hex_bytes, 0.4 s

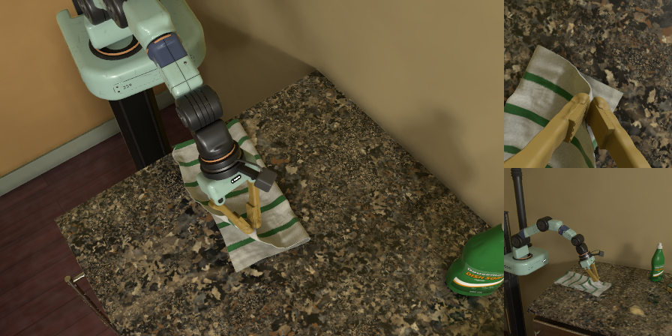R -40 754 397, 26 91 -33, -78 0 -63, 0. Camera 827, -4 83 56, 100 5 0

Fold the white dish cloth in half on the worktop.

7F283484180D80C7F6FFF
